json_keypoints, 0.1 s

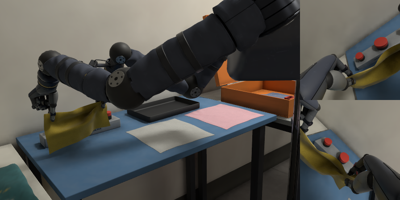R 579 -124 142, 3 -3 -100, 86 -52 4, 0, tips 15 39 123, 16 55 124, 7 45 63, -10 43 56, -22 42 51. L 704 17 141, 3 -3 -100, -79 62 -4, 0, tips 16 -40 125, 18 -53 126, 7 -45 63, -10 -43 56, -22 -42 51. Base. Camera 163 877 441, 22 -94 -26, -98 -21 -6
{"right": {"points": [574.6, -120.9, 262.3, 570.1, -118.9, 142.0, 587.2, -129.3, 142.9], "thumb": [15.3, 39.4, 123.2], "index": [16.3, 55.1, 123.9], "middle": [6.5, 45.1, 62.7], "ring": [-9.9, 42.6, 56.3], "little": [-21.7, 41.7, 51.1]}, "left": {"points": [700.7, 20.1, 261.0, 696.4, 22.8, 140.7, 712.1, 10.5, 141.5], "thumb": [15.6, -39.5, 125.5], "index": [17.9, -53.0, 126.2], "middle": [6.7, -44.8, 63.0], "ring": [-10.4, -43.1, 56.1], "little": [-22.0, -42.0, 50.8]}, "base": [0.0, 0.0, 0.000]}

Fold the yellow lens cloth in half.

{"right": {"points": [580.1, -127.2, 251.9, 578.7, -127.3, 131.5, 595.8, -137.6, 133.0], "thumb": [16.5, 52.9, 118.1], "index": [17.9, 43.2, 119.0], "middle": [6.4, 45.2, 63.2], "ring": [-10.0, 42.7, 56.0], "little": [-21.3, 41.8, 51.2]}, "left": {"points": [706.2, 14.9, 250.6, 705.0, 15.5, 130.2, 720.7, 3.2, 131.7], "thumb": [16.6, -60.0, 117.6], "index": [19.8, -32.6, 117.8], "middle": [6.7, -44.3, 63.3], "ring": [-10.6, -43.4, 56.0], "little": [-21.6, -42.0, 50.8]}}
